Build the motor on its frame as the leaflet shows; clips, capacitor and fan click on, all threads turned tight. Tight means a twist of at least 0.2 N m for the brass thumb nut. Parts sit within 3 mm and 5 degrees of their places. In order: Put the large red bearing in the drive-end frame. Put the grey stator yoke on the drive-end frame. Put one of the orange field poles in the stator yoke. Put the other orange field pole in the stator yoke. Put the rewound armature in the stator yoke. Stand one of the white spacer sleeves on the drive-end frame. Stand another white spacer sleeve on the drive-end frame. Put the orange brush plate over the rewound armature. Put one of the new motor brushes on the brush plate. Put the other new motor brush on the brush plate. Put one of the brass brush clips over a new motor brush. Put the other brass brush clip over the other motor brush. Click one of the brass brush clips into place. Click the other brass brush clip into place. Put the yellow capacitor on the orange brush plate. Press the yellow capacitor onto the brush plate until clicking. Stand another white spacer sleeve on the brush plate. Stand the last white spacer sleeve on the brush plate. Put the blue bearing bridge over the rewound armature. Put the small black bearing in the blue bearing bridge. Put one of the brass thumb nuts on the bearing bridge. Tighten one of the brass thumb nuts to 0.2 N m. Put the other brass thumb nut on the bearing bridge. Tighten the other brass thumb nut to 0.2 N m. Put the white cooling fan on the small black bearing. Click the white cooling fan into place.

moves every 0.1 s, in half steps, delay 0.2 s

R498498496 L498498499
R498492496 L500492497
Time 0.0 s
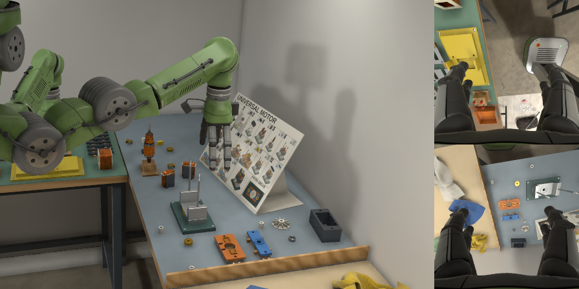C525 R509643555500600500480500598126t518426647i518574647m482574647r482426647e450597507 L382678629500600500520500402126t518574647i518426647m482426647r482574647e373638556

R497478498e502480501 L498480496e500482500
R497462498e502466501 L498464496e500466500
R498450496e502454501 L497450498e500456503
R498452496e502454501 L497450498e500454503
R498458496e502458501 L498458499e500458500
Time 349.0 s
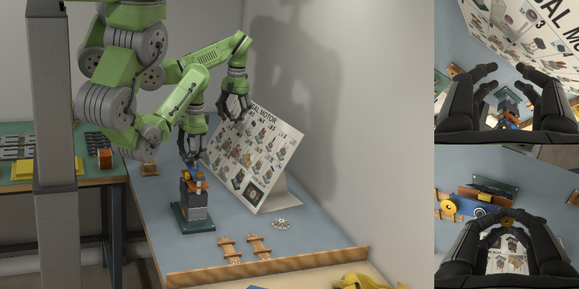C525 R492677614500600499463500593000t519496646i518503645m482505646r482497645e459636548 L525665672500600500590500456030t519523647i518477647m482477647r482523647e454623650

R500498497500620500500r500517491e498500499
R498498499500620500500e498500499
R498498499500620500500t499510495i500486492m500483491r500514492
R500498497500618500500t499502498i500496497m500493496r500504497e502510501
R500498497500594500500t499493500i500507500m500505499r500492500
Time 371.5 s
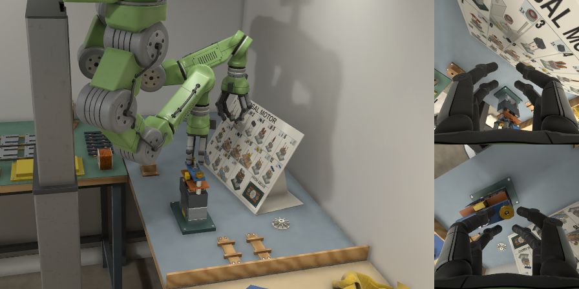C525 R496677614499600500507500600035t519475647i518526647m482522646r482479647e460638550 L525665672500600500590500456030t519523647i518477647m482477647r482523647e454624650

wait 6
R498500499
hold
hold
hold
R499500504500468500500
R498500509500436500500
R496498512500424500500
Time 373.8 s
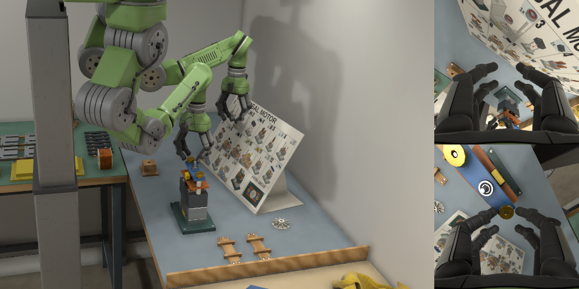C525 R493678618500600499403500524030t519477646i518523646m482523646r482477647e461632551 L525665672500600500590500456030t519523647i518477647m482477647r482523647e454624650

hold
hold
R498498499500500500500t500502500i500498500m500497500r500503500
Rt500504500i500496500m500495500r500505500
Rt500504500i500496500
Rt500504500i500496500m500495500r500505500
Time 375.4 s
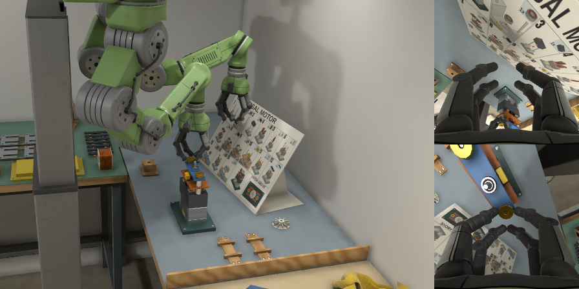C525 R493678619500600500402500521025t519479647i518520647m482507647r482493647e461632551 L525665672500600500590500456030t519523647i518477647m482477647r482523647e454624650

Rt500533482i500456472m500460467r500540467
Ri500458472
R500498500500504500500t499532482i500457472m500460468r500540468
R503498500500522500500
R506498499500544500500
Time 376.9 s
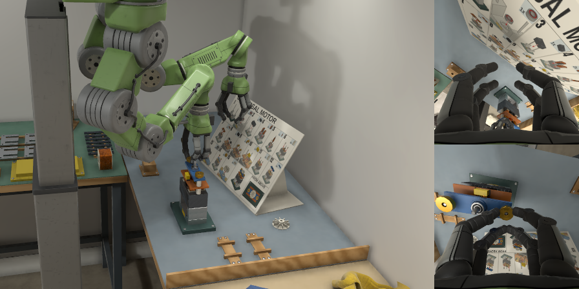C525 R496678616499600500462500592018t518483646i518517646m482504645r482495645e461637551 L525664672500600500590500456030t519523647i518477647m482477647r482523647e454624650

R503496492500558500500
R503496492498554499500
R502496494498534499500
hold
R504498498500504500500
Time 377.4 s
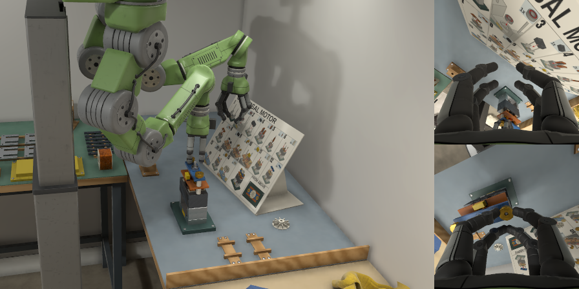C525 R496678614499600500505500600018t517483646i518517646m482504645r482495645e461640551 L525664672500600500590500456030t519523647i518477647m482477647r482523647e454624650

hold
Rt502531483i499457472
R498500499500500500500i499457472
Rt501531483i498457472
Ri498457472
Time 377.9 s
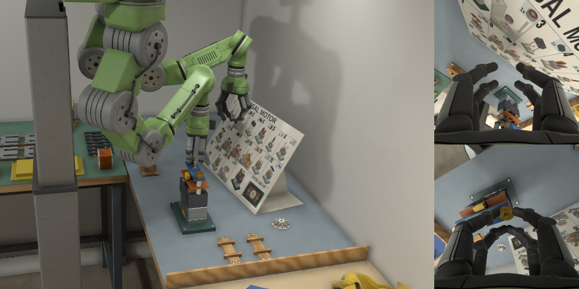C525 R496678614499600500506500600017t519483646i518517646m482504645r482495645e461640551 L525664672500600500590500456030t519523647i518477647m482477647r482523647e454624650

Ri498457472
R498498499500500500500i498457472
Ri498457472
R498500499m500461468r500539468
Rm500462468r500538468
Rt500530484i500459474m500464470r500536470
Rt500515494i500478491m500482489r500518489
Rt500499500i500499500m500503500r500497500
Ri500501500m500505501r500495501
Rt500499500i500501500m500505501r500495501
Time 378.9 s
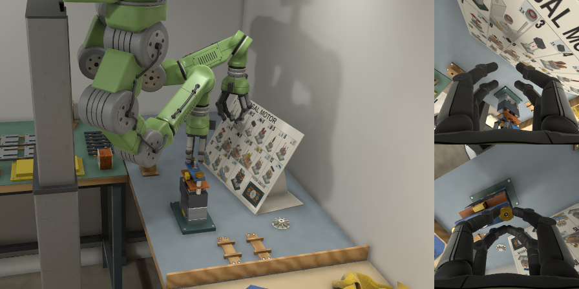C525 R496678614498600500506500600018t519483646i518517646m482505645r482495645e461640551 L525665672500600500590500456030t519523647i518477647m482477647r482523647e454624650

Rt500499499i500501499m500505500r500496500
Rt500497500i500502500r500496500
Rt500493500i500507500m500511500r500489500
Rt500494501m500513501r500487501
Rt500497501i500504501
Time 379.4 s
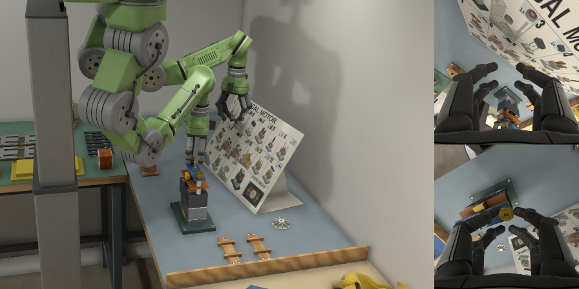C525 R496678614498600500506500600025t519479646i518520646m482512645r482488645e461640551 L525665672500600500590500456030t519523647i518477647m482477647r482523647e454624650

Rt500501501i500499501
Rt500503500i500498500
hold
hold
R500498503501470498500
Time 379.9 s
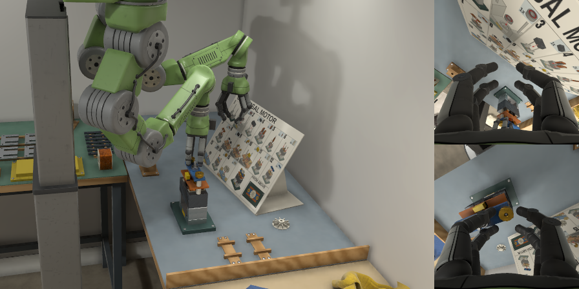C525 R496678614498600500506500600031t519476647i518524647m482524646r482476646e461640551 L525665672500600500590500456030t519523647i518477647m482477647r482523647e454624650

R502496507501438498500m500499500r500501500
R500496510501424498500
R497498510500422500500
R493498510500422500500
R491498508500422500500
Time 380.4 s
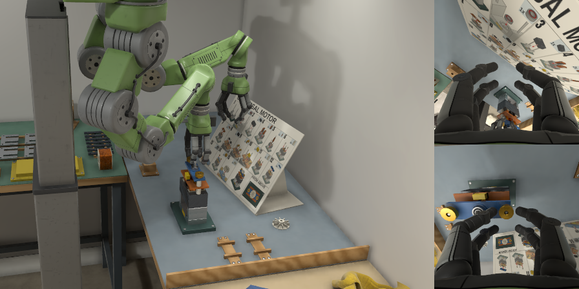C525 R496678616499600500458500591030t519477647i518523646m482523646r482477646e461638552 L525665672500600500590500456030t519523647i518477647m482477647r482523647e454624650

R490498507501422498500
R488500506501422498500
R488500503500422500500
R488498503502428501500
R492500501502454501500
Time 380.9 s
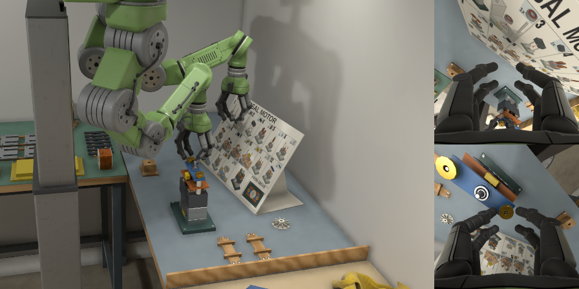C525 R494678618500600499409500540030t519477647i518523646m482523646r482477646e461634552 L525665672500600500590500456030t519523647i518477647m482477647r482523647e454624650

R496500499500482500500
hold
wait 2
Rt500503500i500498500m500498500r500502500
Rt500505500i500495500m500496500r500504500
Rt500505500r500504500
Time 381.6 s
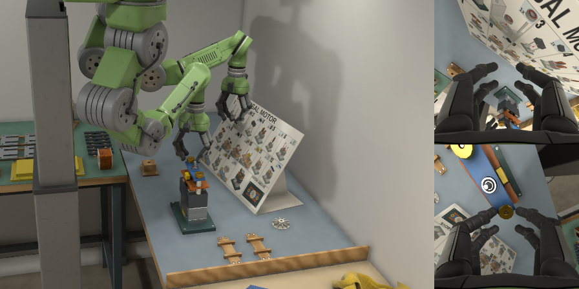C525 R493678619500600499402500521030t519477647i518523646m482523646r482477646e461633551 L525665672500600500590500456030t519523647i518477647m482477647r482523647e454624650

Rt500505500i500495500m500496500r500504500
Rt500499500i500495500m500496500r500504500
Ri500501500m500496501r500504501
Rm500496500r500504500
Ri500501500m500495500r500505500
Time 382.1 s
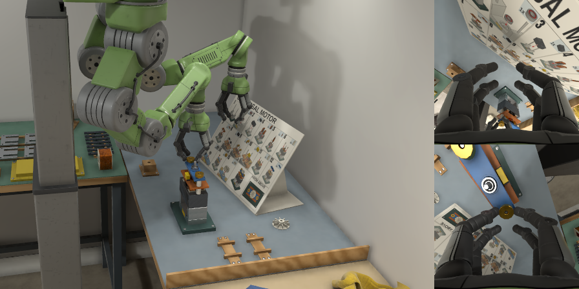C525 R493678619500600499402500521023t519480647i518519647m482517646r482483646e461633551 L525665672500600500590500456030t519523647i518477647m482477647r482523647e454624650

Rm500495500r500506500
Rt500501500m500495500r500505500
Rm500495500r500505500
Rm500495500r500506500
Rm500495500r500505500
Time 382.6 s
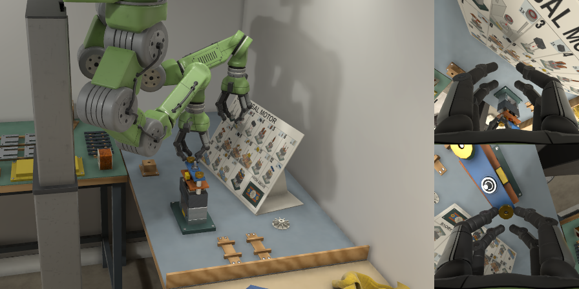C525 R493678619500600499402500521025t519480647i518520647m482511647r482490647e461633551 L525665672500600500590500456030t519523647i518477647m482477647r482523647e454624650

Rt500506498i500491497m500493497r500508497
Rt500520492i500472488m500476486r500524485
Rt500530484i500459476m500462472r500537471
R500498500500504500500t500533482i500456471m500459468r500540467
R502498497500522500500m500460468
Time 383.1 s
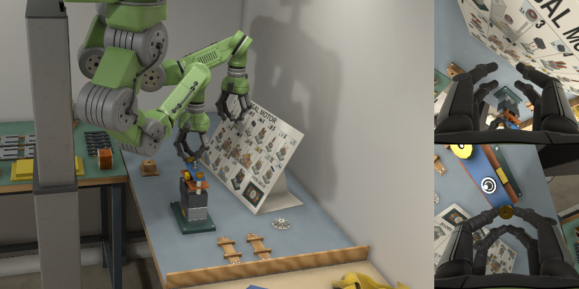C525 R493678619500600499402500521019t519482646i518517646m482506645r482496645e461633551 L525665672500600500590500456030t519523647i518477647m482477647r482523647e454624650

R505498496500544500500
R505498496500554500500
R505498496500554500500
R504498495500542500500
R502498497500528500500
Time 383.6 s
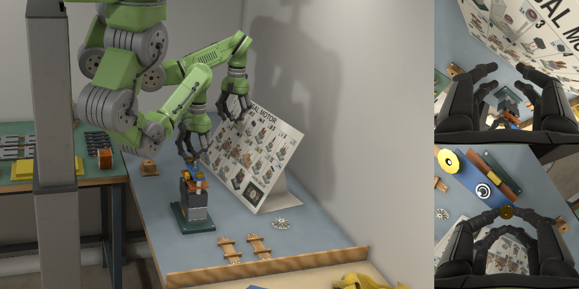C525 R495678618499600500415500553018t518483646i518517646m482505645r482496645e461636552 L525665672500600500590500456030t519523647i518477647m482477647r482523647e454624650

R501498498498520499500
R501498498498518499500
R501498498500520500500
R502498497500520500500
R501498496500520500500
